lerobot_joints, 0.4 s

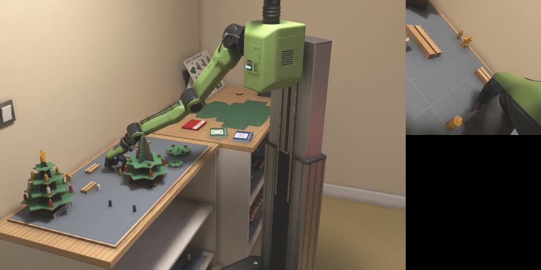R joints 20 26 44 -37 33, 514 -486 21, -6 -8 -99, 79 -62 0, 1, tips 18 34 106, 19 57 108, 7 44 67, -10 40 59. Torso joints 880. Base. Camera 1145 1281 949, -49 -79 -38, -85 53 -1
{"j1.pos": 19.6, "j2.pos": 26.1, "j3.pos": 44.5, "j4.pos": -36.8, "j5.pos": 33.1, "grip.pos": 1, "thumb_x.pos": 17.6, "thumb_y.pos": 34.2, "thumb_z.pos": 105.9, "index_x.pos": 18.5, "index_y.pos": 56.7, "index_z.pos": 107.8, "middle_x.pos": 6.8, "middle_y.pos": 44.0, "middle_z.pos": 67.1, "ring_x.pos": -9.6, "ring_y.pos": 40.1, "ring_z.pos": 59.3, "t1.pos": 879.8, "forward.pos": 0.0, "left.pos": 0.0, "turn_left.pos": 0.0}

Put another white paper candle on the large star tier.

{"j1.pos": 15.1, "j2.pos": 29.0, "j3.pos": 57.5, "j4.pos": -46.6, "j5.pos": 36.9, "grip.pos": 0, "thumb_x.pos": 18.5, "thumb_y.pos": 36.8, "thumb_z.pos": 105.0, "index_x.pos": 19.5, "index_y.pos": 53.1, "index_z.pos": 105.5, "middle_x.pos": 6.8, "middle_y.pos": 44.5, "middle_z.pos": 64.4, "ring_x.pos": -9.6, "ring_y.pos": 41.1, "ring_z.pos": 58.0, "t1.pos": 879.8, "forward.pos": -0.2, "left.pos": 0.0, "turn_left.pos": 0.0}
